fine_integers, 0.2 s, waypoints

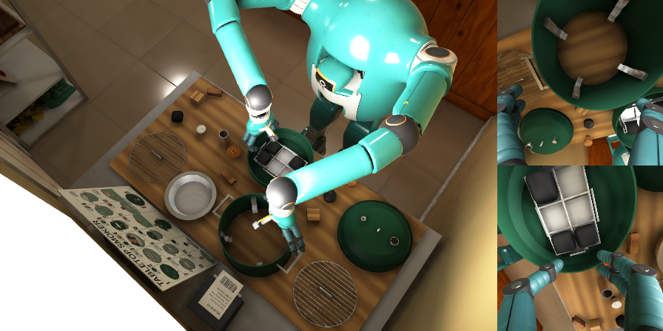R 438 -56 994, 0 0 -100, 98 -18 0, 49, tips 0 -34 145, 12 33 146, -12 33 146. L 617 184 1043, -1 1 -100, -33 -94 -1, 126, tips 0 88 137, 12 -87 138, -12 -87 139. Base. Camera 863 375 2087, -27 -33 -90, -68 73 -6
43809,-5582,99369,24133,20095,-38,4933,0,-3370,14527,1151,3278,14622,-1151,3268,14649,61676,18399,104273,-30904,5224,151,12610,0,8823,13689,1151,-8714,13811,-1152,-8684,13867,0,0,0

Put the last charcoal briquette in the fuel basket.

45305,-10993,99669,25122,18782,-162,5005,0,-3452,14530,1152,3311,14626,-1151,3301,14652,61649,18391,104285,-30899,5223,149,12610,0,8804,13704,1152,-8667,13868,-1151,-8690,13860,-3,-3,0
